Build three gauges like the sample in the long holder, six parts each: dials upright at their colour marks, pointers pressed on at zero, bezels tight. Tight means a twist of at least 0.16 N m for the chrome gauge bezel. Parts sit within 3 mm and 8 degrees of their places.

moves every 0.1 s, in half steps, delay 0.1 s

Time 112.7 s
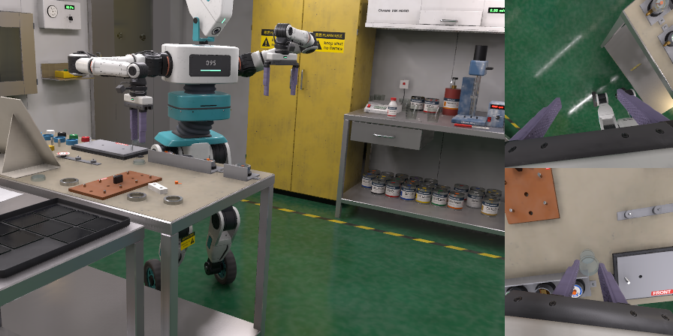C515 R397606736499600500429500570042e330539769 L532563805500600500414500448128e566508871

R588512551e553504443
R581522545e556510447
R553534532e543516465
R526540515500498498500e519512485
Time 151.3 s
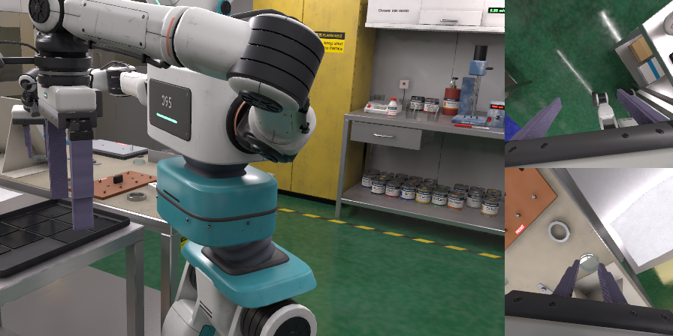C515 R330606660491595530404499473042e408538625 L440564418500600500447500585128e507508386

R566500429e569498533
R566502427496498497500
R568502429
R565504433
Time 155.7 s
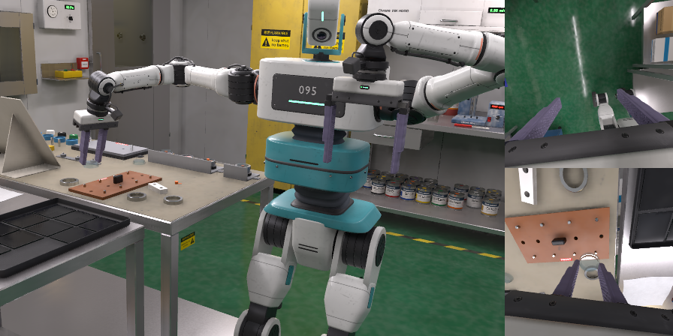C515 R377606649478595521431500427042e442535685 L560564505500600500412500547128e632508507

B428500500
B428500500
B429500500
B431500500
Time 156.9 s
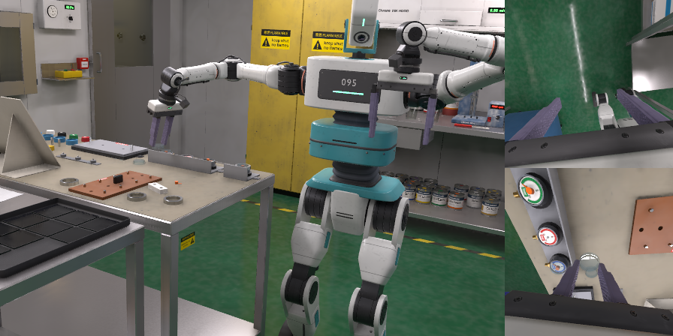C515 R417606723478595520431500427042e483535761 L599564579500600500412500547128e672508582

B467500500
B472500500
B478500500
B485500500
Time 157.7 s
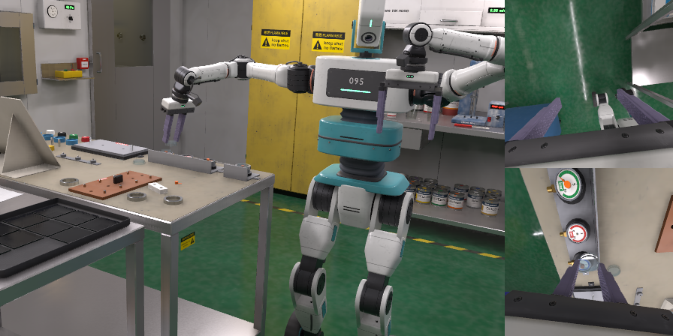C515 R425606738478595520431500427042e492535778 L608564594500600500412500547128e682508600

hold
hold
R520500493
R541500485
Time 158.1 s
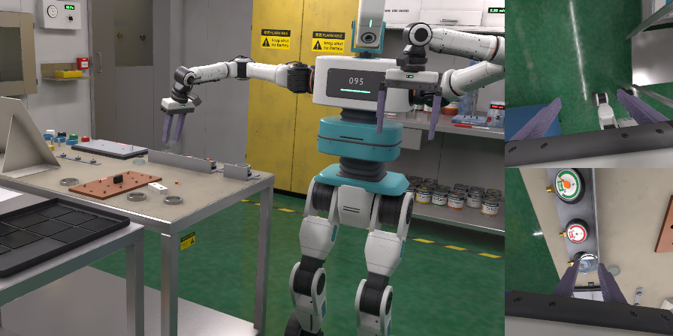C515 R425606738478595521431500427042e492535778 L607564594500600500412500547128e681508600

R565500477
R585500471e523500520
R593500468e519502516
R595504469500502498500e514502513
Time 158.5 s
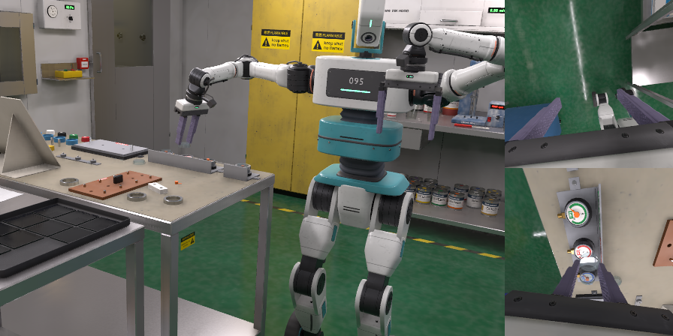C515 R438606733477595521431499427042e496534781 L607564594500600500412500547128e681508600

R593514468
R585524471
R559534480
R527536489
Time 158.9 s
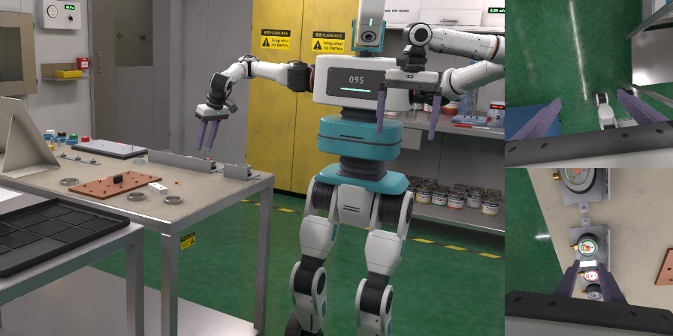C515 R460610726477595521431500428042e498534783 L608564594500600500412500547128e682507600

R509526498
R500510500
hold
hold
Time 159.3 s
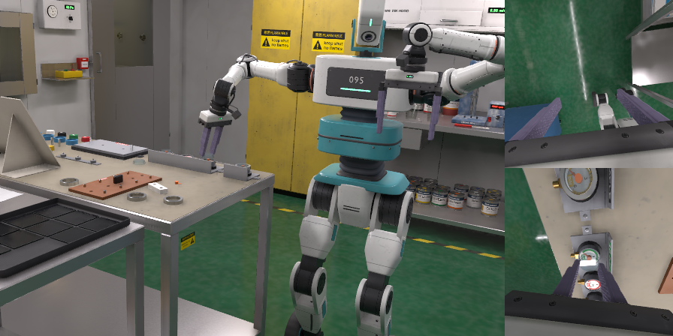C515 R462614726478595521431500428042e497533782 L607564594500600500412500547128e682508600

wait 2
R502508498498502500500
R504514499
R502516500
R502516500
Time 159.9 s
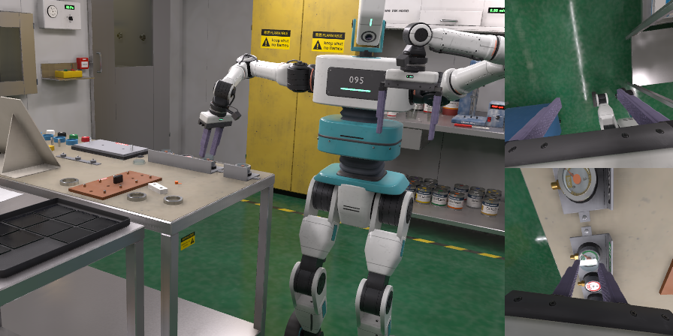C515 R462615726479596520430500429042e497533782 L607564594500600500412500547128e682508600

R500510500
R500504500
R500502500
hold
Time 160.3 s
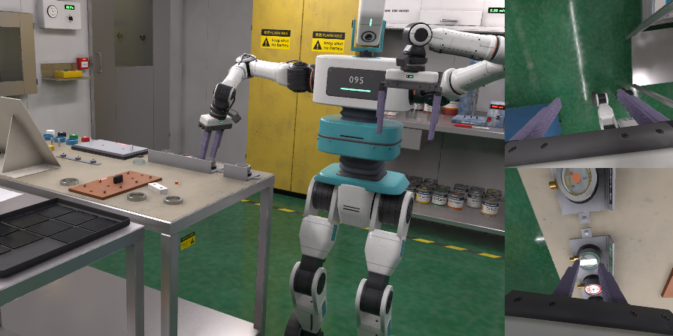C515 R462618726479596520430500428042e496533782 L607564594500600500412500547128e682508600

hold
R500502500500500500510
hold
hold
hold
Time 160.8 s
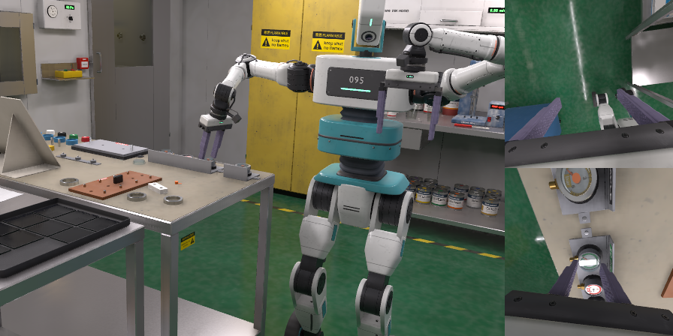C515 R462618726479595521430500428052e496533782 L608564594500600500412500547128e682508600

R500488498500498498500e502508500
R499466494500494498500e507506507
R495456471499486496520e490508490
R488460433499478492500e453508457
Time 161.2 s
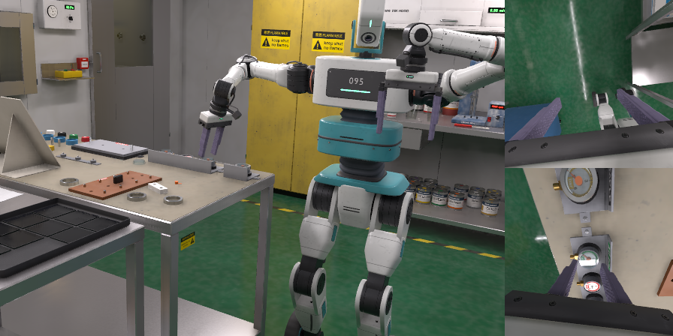C515 R462613724479596520433500426062e497534782 L607563594500600500412500547128e682508600

R481474403500474488500e428514430
R482488391500472488500e426512417
R482496391500470490500e433512412
R482500391500470490500
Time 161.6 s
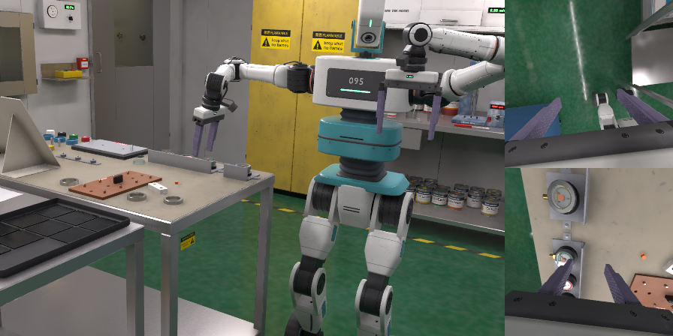C515 R458608703484597516449506414072e484536769 L607564594500600500412500547128e682508600

R480500388498470489500
R482500389496470491500
R482500391496470491500
R482500391496472491500
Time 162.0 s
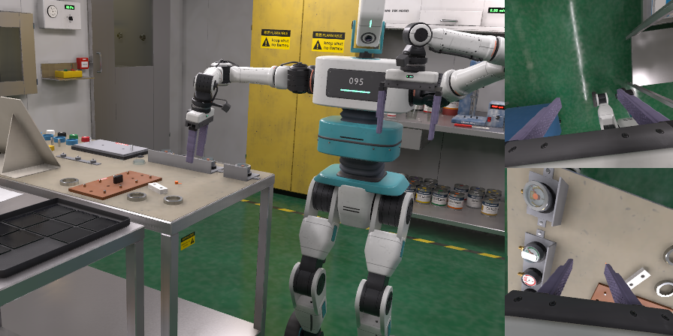C515 R454608679489599512471508405072e472539748 L607564594500600500412500547128e681508600

R482502391495472493500e480502409
R480502390495470493500e487498404
R480498390495470495500
R480500390495470495500
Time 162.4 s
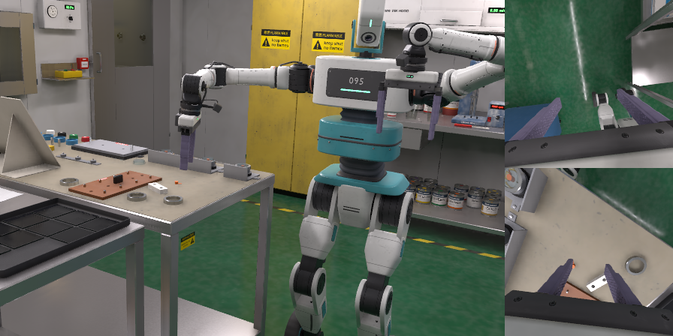C515 R450608655494600507493507400072e468540727 L607564594500600500412500547128e681508600

R480504390493470495500
R480510390493470495500
R483526405493472495500
R486548432494476497500
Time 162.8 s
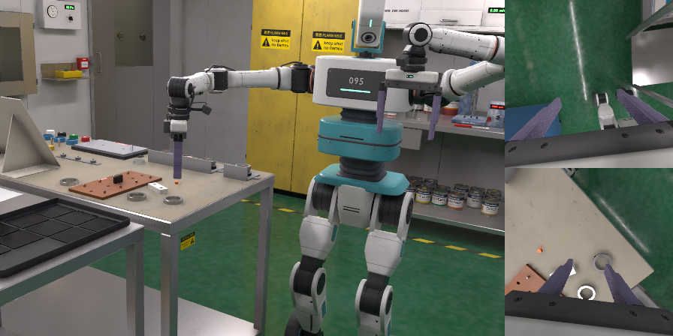C515 R447610631499600502516503401072e470541704 L607564594500600500412500547128e682508600

R489558461496482499500
R493552484
R496536497
R498518502
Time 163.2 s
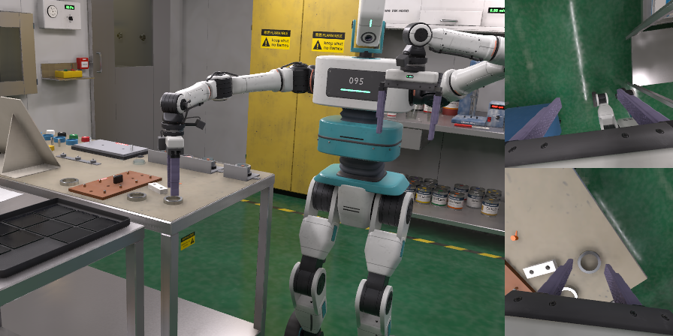C515 R445621623501600501526501404072e474546692 L607564594500600500412500547128e682508600

hold
hold
hold
R500510500
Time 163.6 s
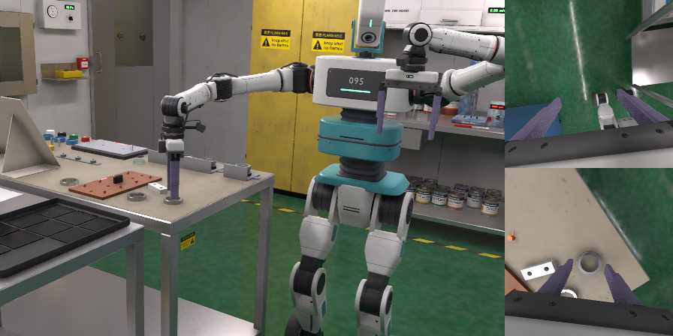C515 R445622624500600500526500403072e474547692 L607564594500600500412500547128e682508600

R502520498
R502524498
R502522500
R500516500
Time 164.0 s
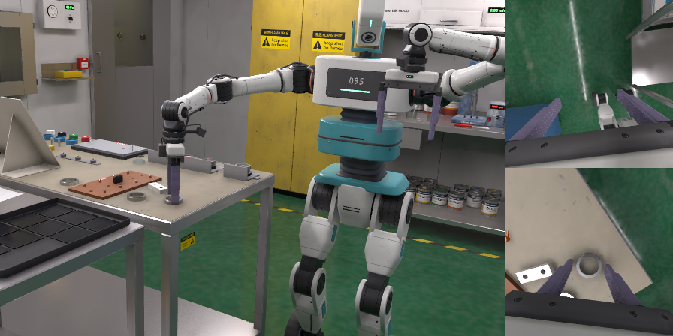C515 R445626623500600500526500403072e474549692 L607564594500600500412500547128e682508600

hold
R500502500
hold
R500500500498500500477
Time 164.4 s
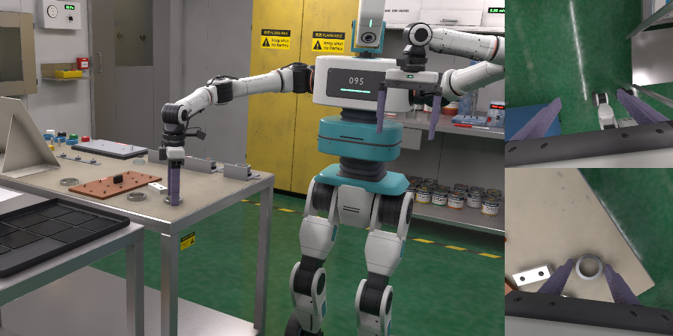C515 R445628623500600500526500403072e474549692 L607564594500600500412500547128e682508600

hold
R500500500500500500500
R500500500
hold
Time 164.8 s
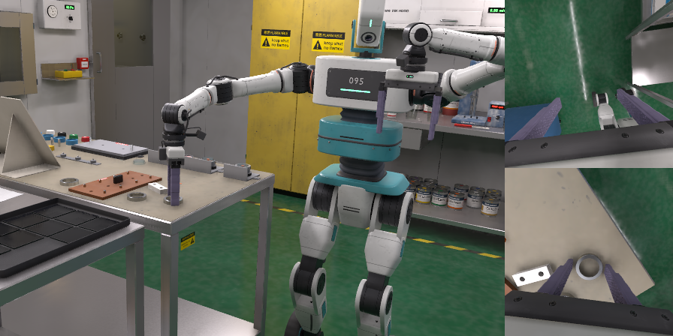C515 R445628623500600500526500403072e474550692 L607564594500600500412500547128e682508600

hold
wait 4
R500480500
R500456500
R501430506
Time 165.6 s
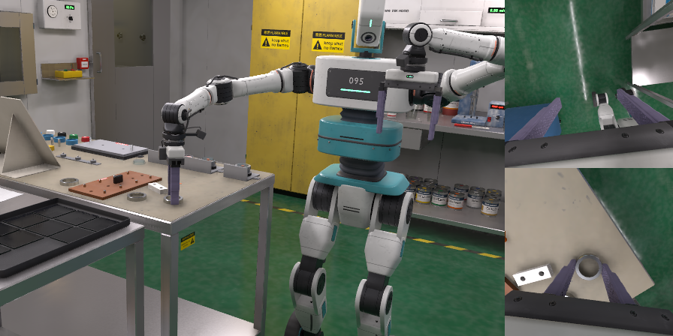C515 R445627623500600500526500403059e474549692 L607564594500600500412500547128e682508600

R503416517
R508430546
R514456578
R517478597
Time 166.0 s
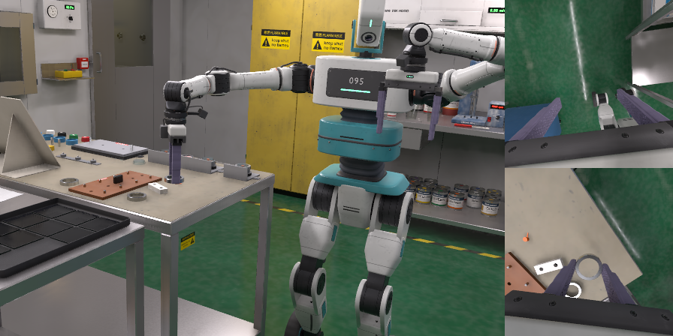C515 R446611628499600500526500404059e471542700 L608564594500600500412500547128e682508600

R518492601
R520500601
R520502601
R520502603
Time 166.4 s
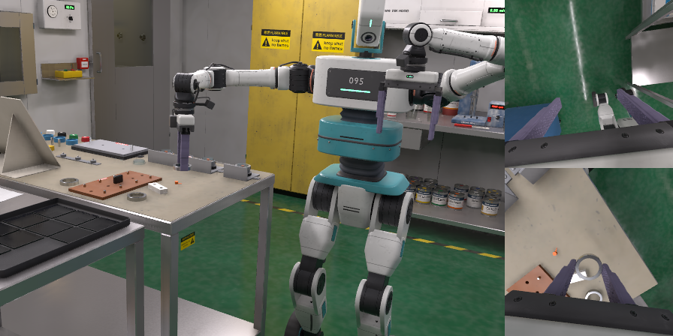C515 R450608649499600499526499404059e467541723 L607564594500600500412500547128e682508600

R520504603
R518502603
R518502603
R520502601500498498500
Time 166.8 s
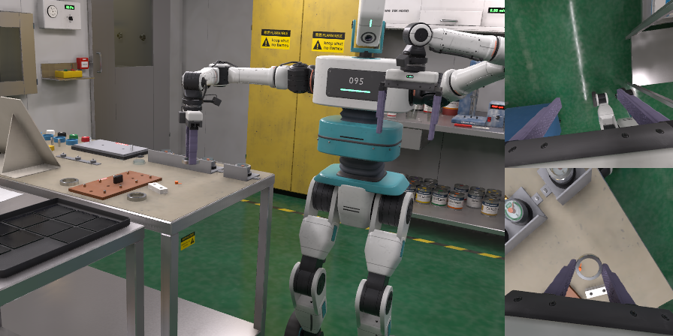C515 R454608672499600499526499404059e471539746 L607564594500600500412500547128e682508600

R518500601
R518500601e551492587
R518500601e556496580
R518500601e563494575
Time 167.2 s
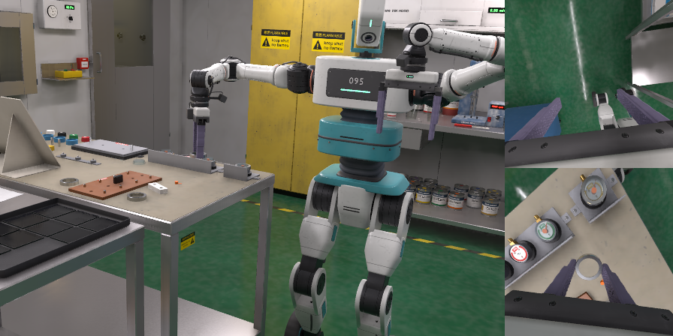C515 R458608694500600499527499404059e481536766 L608564594500600500412500547128e682508600

R518504601e570488572
R518512599e574488564
R514518590502500500500e571490556
R511528561
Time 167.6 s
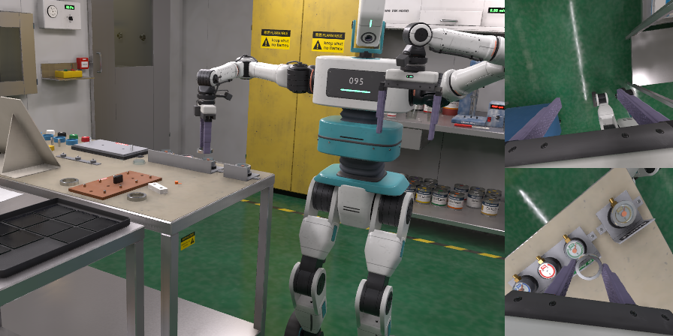C515 R461609713500600499527499404059e497534783 L607564594500600500412500547128e682508600

R505534529
R501526508
hold
R500502500
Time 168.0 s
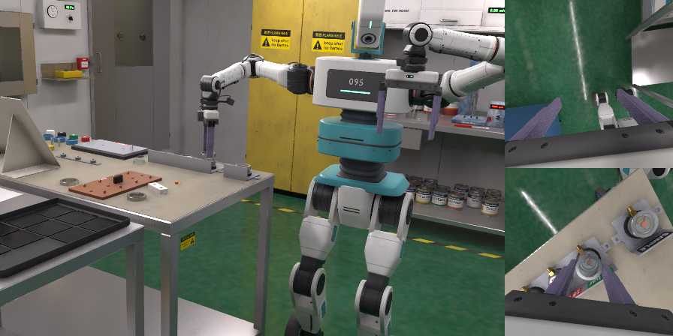C515 R463615724500600500527500404059e503533787 L607564594500600500412500547128e681509600

hold
hold
hold
R500504500
R502508500
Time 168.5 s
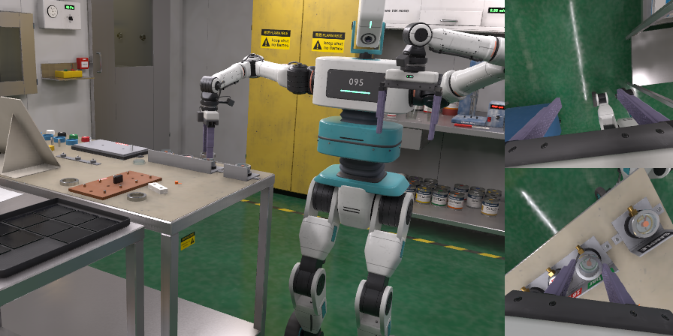C515 R463616725500600500527500404059e503533787 L607564594500600500412500547128e681509600

R502510500
R502512500500498500500
R502514500
R500514500
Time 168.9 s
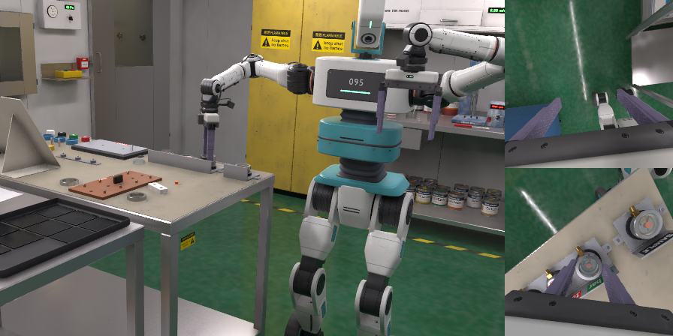C515 R463618725500600500528500404059e503533787 L607564594500600500412500547128e681509600

R498510500
R500506500
hold
hold
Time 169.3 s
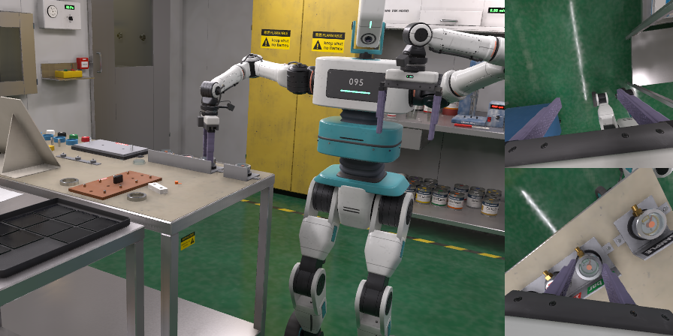C515 R463620725500600500528500404059e502533786 L607564594500600500412500547128e681509600

R500502500500516500500
R500504500500538500500e496506497
R500504500500568500500
R500504500500592500500e502506502
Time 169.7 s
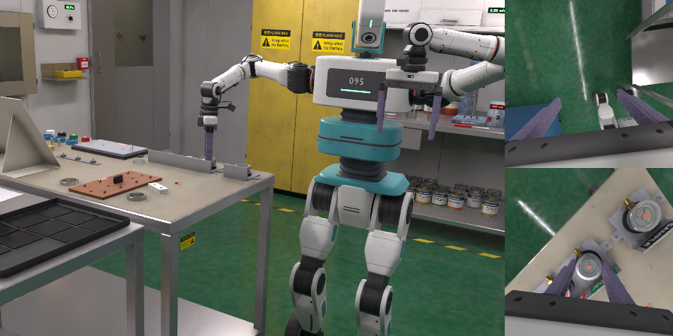C515 R463620725500600500508500400059e502533786 L608563594500600500412500547128e681508600

R500504500500602498500
R500504500498606498500e500506500
R500504500498606500500
R500504500500606500500e502508502
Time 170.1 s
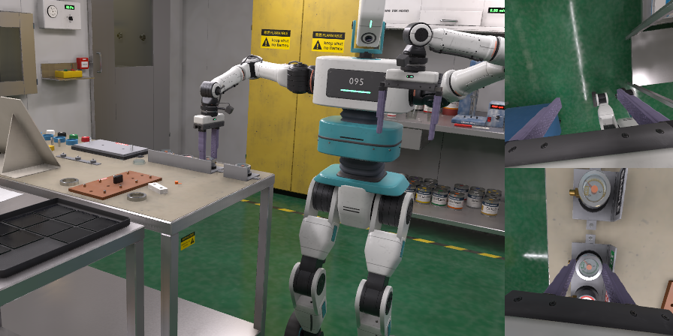C515 R463620725500600500436500423059e502534786 L608563594500600500412500547128e681508600

R500504500500606500500
R500504500498606500500
R500504500498606500500e500504500
R500504500500606500500
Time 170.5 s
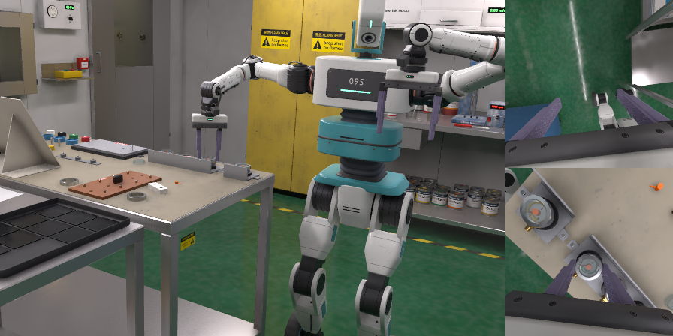C515 R463620725500600500400500492059e502535786 L608564594500600500412500547128e681508600

R500502500500606500500e500506500
R500502500498606500500
R500502500498606500500e502508500
R500502500500606500500
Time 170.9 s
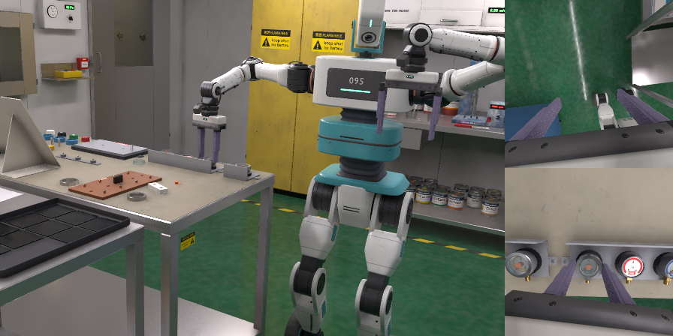C515 R463620725500600500419500558059e503536787 L608564594500600500412500547128e682508600

R500502500500606498500e498506500
R500502500498606498500
R500502500498606500500e502508502
R500502500500604500500
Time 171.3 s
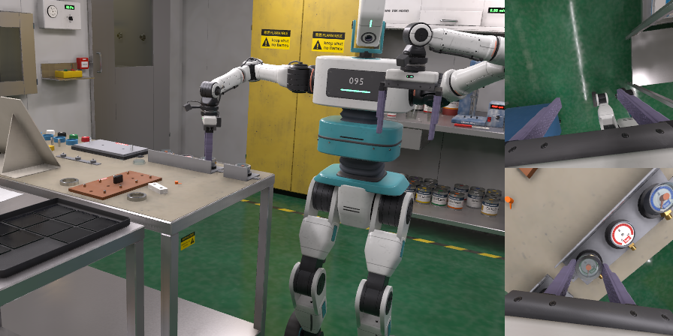C515 R463620725500600500496500600059e503537787 L608564594500600500412500547128e682508600

R502502500500604500500e502504502
R502502500498606500500
R500502500498606500500e502506502
R500502500498606500500
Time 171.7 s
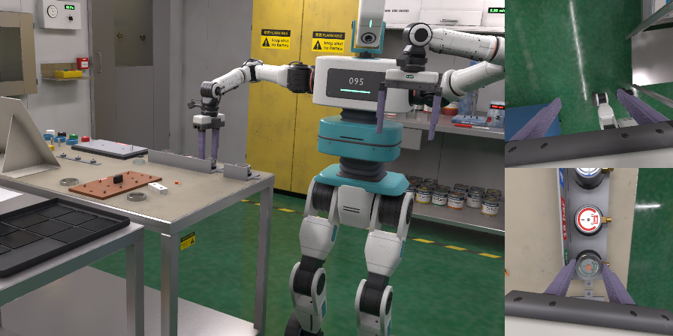C515 R463620725500600500569500573059e503538787 L608564594500600500412500547128e681508600

R500502498500606500500e502510500
R500502498500600500500
R500502498498576500500
R500502500498550500510
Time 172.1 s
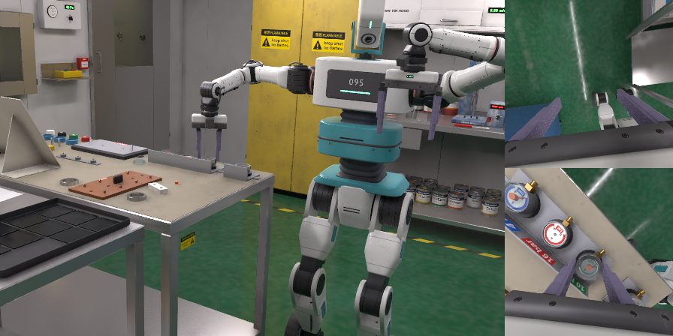C515 R463620725500600500600500506059e503539787 L608564594500600500412500547128e681509600

R500502500500524500508e502506500
R500502500500508500500
hold
R500500500500496500500
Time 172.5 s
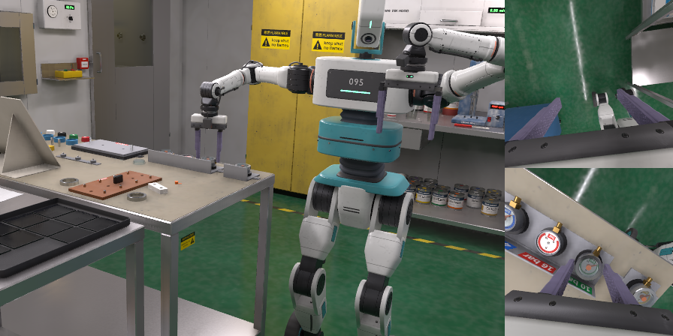C515 R463621725500600500599500489067e503540787 L607564594500600500412500547128e681509600

R500498500500482500500
R500498500500464500500
R500500500500434500500e500496500
R500500500500408500500
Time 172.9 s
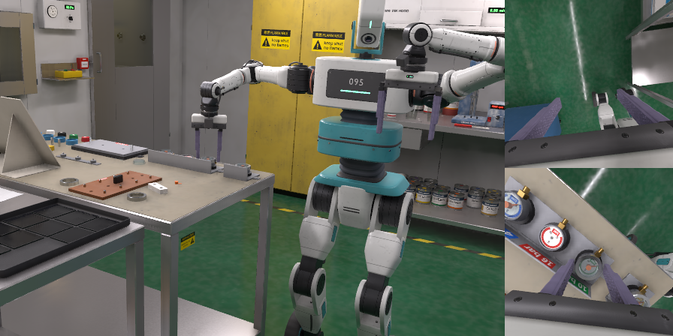C515 R463620725500600500600500509067e503539787 L607564594500600500412500547128e681509600

R498500500500396500500e498494500
R500500500500394500500
R500500500500394502500e500498502
R500500500500394502500
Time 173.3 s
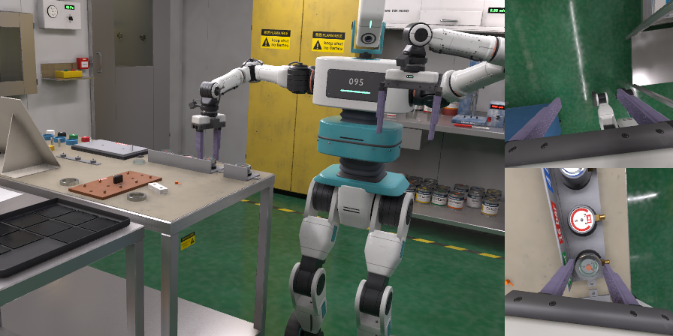C515 R463620725500600500564500577067e503538787 L607564594500600500412500547128e681508600

R500500500500394500500e500500502
R500500500500392500500
R500500500500392500500
R502500500500394500500e502496502
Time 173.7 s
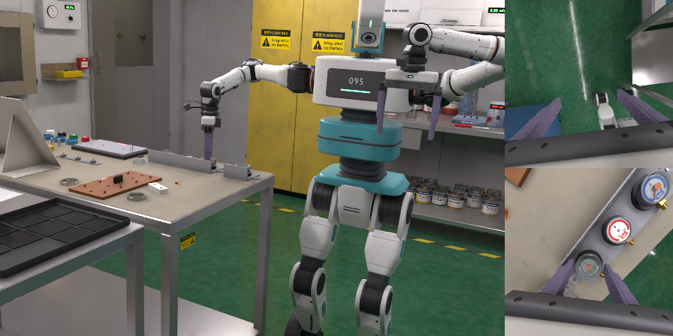C515 R463620725500600500488500599067e503537787 L607564594500600500412500547128e681508600

R500500500500394500500
R500500500500394502500e502500500
R500500500500394502500
R500500500500394500500
